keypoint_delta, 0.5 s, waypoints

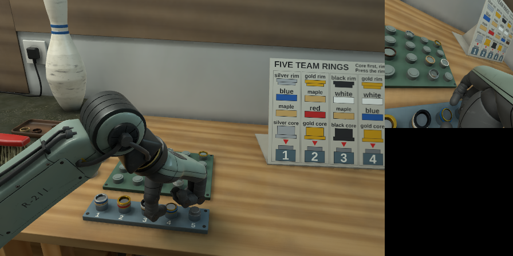R -22 385 437, 0 100 0, 73 0 69, 19, tips 22 29 129, 23 83 130, 8 52 89, -13 48 79. Camera 414, 2 42 91, 100 -4 0

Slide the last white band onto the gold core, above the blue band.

R505483512504500503497500497t500500500i500500500m500500500r500500500
